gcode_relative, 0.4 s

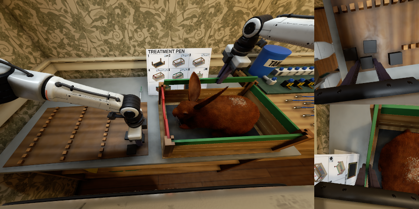R 605 -372 985, 15 0 -99, -99 0 -15, 9. L 366 72 822, 0 1 -100, 100 2 0, 51. Base. Head -3 50. Camera 146 -4 1343, 64 -3 -76, -5 -100 0

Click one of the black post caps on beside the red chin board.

T1 G91 G1 X3.8 Y0.5 Z-5.9 A0.3 B7.8 C-0.4 S0.1
